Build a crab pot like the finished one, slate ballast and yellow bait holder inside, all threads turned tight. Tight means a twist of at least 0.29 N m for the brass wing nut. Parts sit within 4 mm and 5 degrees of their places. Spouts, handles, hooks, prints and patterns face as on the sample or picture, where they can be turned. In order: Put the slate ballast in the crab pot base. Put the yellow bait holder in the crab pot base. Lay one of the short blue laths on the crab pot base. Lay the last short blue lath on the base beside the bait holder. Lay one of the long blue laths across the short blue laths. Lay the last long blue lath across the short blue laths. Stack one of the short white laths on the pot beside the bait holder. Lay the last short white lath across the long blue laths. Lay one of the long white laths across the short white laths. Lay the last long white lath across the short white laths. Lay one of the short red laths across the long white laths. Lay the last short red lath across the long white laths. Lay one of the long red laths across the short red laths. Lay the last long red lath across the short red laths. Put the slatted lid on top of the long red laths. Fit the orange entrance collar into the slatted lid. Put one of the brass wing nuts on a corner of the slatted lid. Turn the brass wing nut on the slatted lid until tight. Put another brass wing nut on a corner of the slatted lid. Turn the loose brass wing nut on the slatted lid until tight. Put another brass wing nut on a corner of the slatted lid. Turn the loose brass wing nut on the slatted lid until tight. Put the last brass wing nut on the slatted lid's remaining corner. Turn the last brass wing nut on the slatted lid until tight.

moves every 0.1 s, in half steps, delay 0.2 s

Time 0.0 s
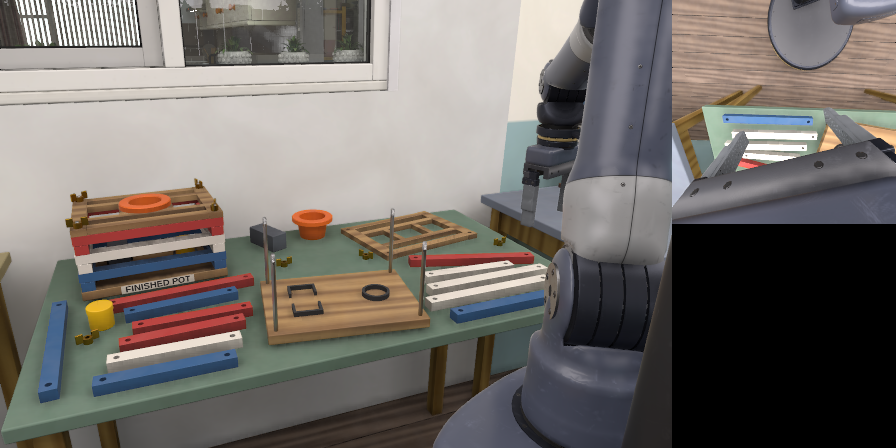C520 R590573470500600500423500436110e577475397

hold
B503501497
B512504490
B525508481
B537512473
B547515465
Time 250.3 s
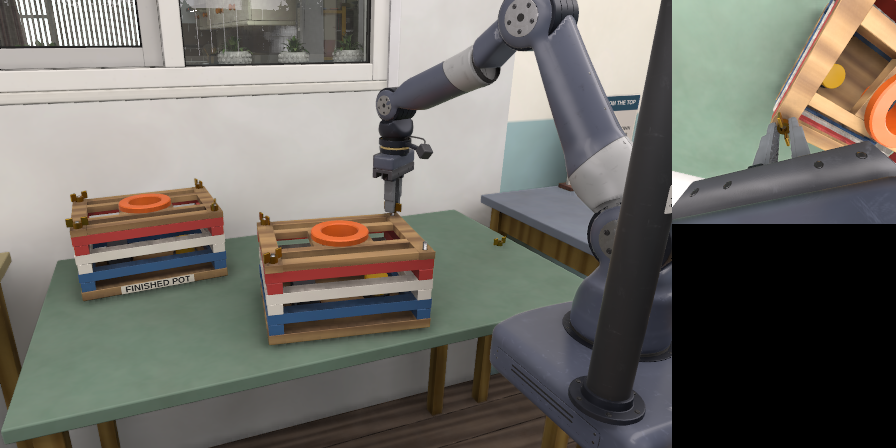C520 R529588527500600499447499415017e578490472

R503498499500524500500
R503498499500550500500
R503500499500572500500
R503500499500584500500
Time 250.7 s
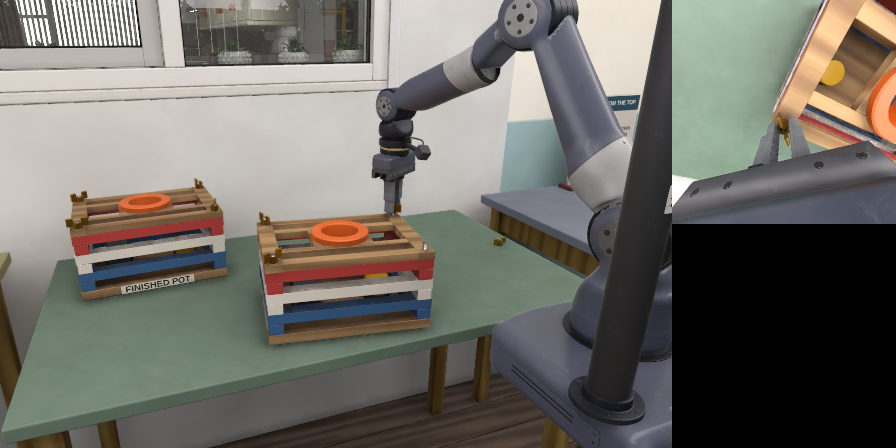C520 R529588527500600499441499419017e578490472

R503500499500582500500
R503500499500572500529
R503500499500546500500
hold
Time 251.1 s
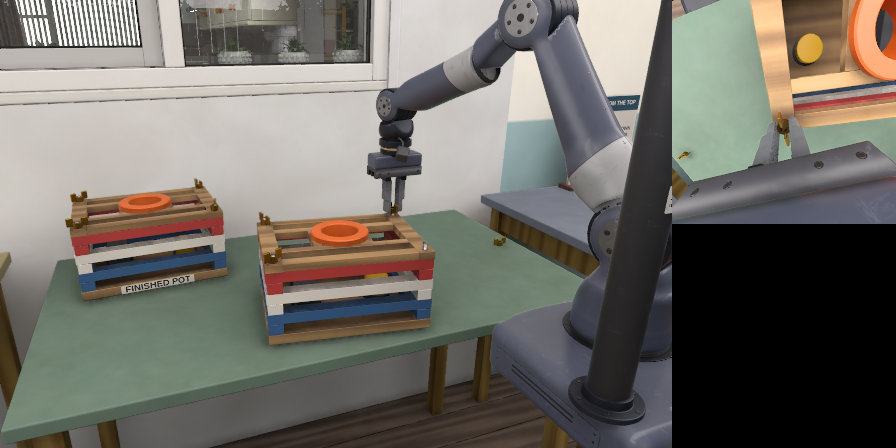C520 R529589527500600500405500470017e578490472

hold
hold
hold
hold
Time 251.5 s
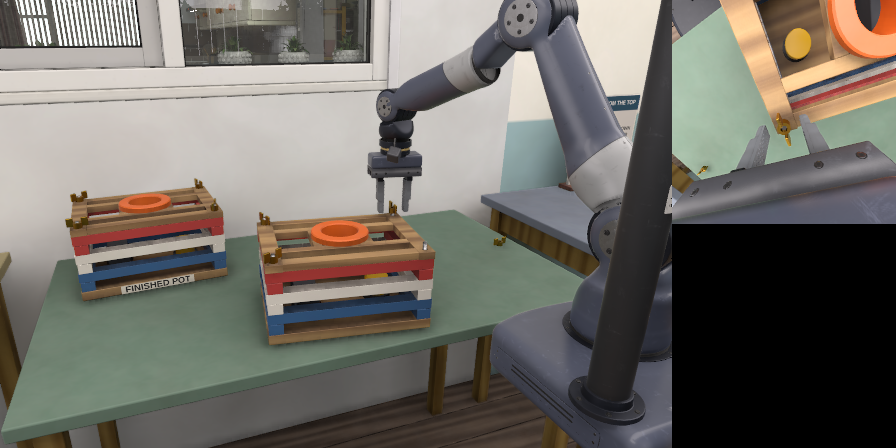C520 R529589527500600500401500483046e578490472

hold
R508498523500490500500
R515498544500480500500
R530498546500476500500
R543498530500476500500
R547498505500476500500
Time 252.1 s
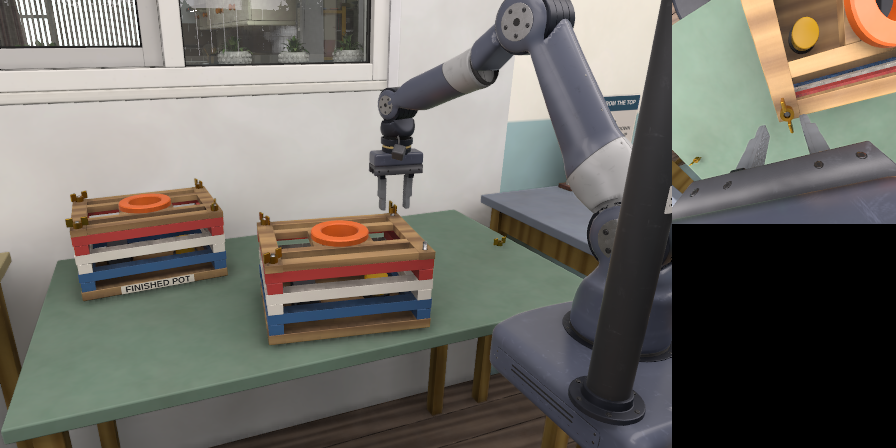C520 R531589534500600499404500474046e577491475

R542498484500476500500
R533498468500476500500
R522498459500476500500
R500500457500476500500
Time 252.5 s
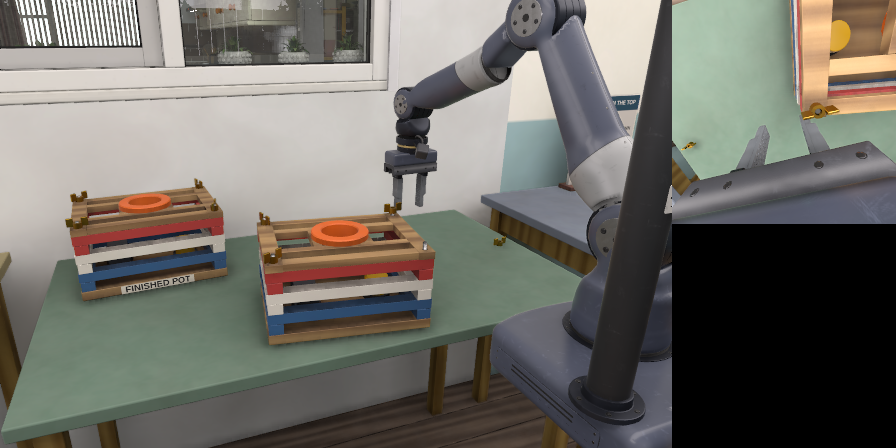C520 R539589535500600499409500459046e582490475

R475500462500476500500
R458500477500476500500
R450498496500476500500
R452498518500476500500
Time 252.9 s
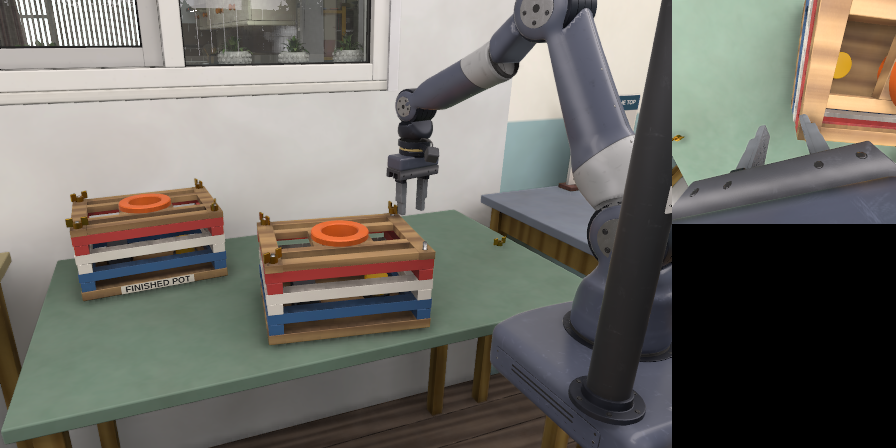C520 R538589526500600499419500441046e583487470

R462500534500476500500
R476500546499476502500
R492500553499476502500
R516498547500478500500
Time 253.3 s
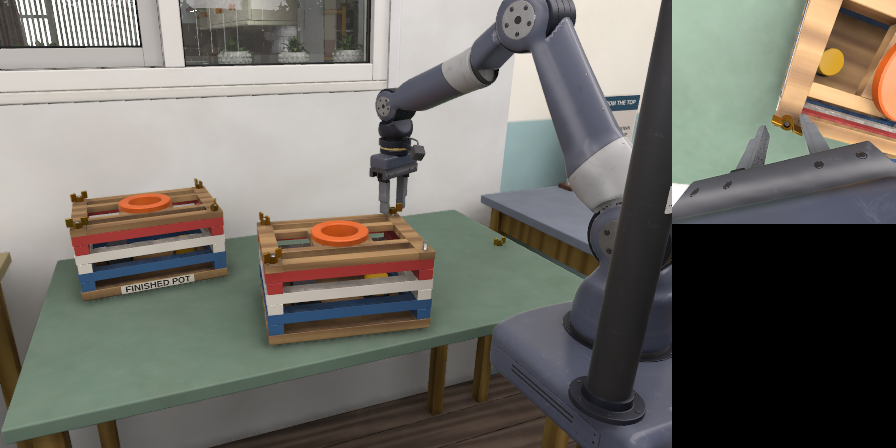C520 R528589530501600499431500427046e577491473

R534498534502478501500
R544498512502476501500
R544500489500476500500
R537498472500476500500
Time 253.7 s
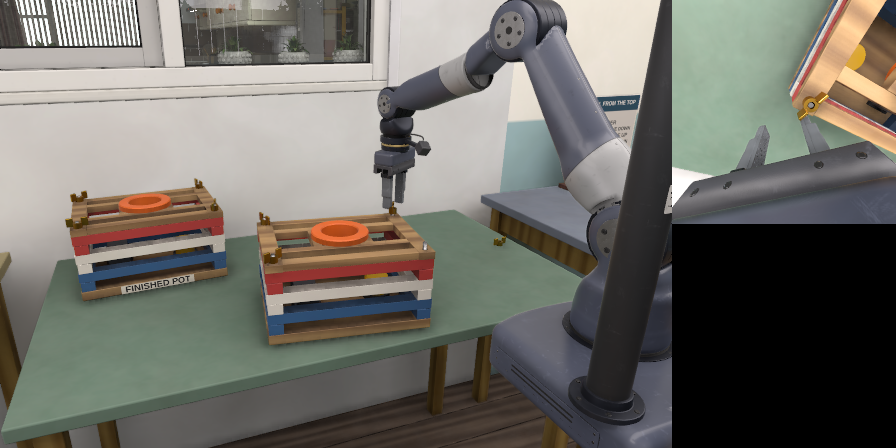C520 R531589539500600499445499416046e577494479

R529498463500476500500
R506498455500476500500
R481500454500476500500
R462500469500476500500
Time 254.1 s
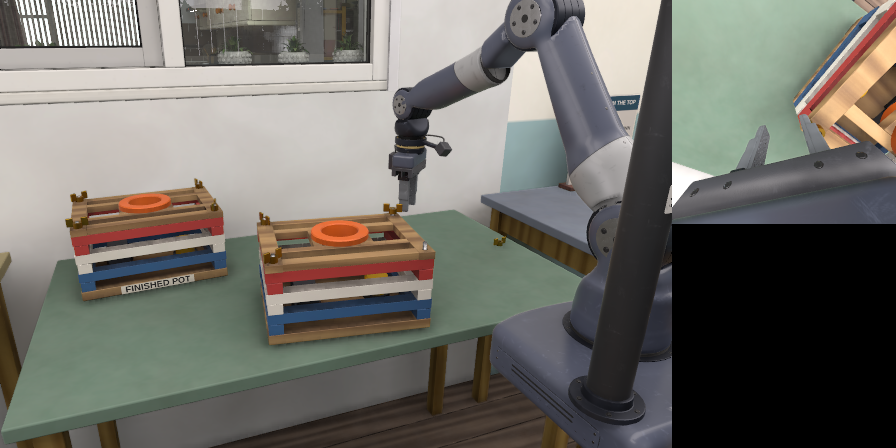C520 R538589534500600499461499408046e581490475

R451498490500476500500
R444498507500476500500
R448498517500476500500
R466500534500478500500
